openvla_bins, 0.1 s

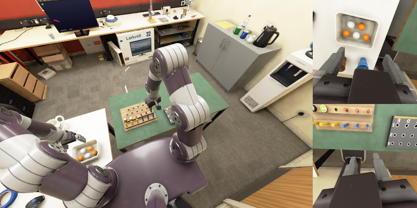R -21 30 770, 1 56 83, 82 -47 31, 40. L -515 252 683, 0 55 83, 92 -32 21, 94. Base. Camera 1699, 0 -55 -83

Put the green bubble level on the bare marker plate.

112 132 138 128 122 119 110 128 128 128 128 128 128 255 128 128 128
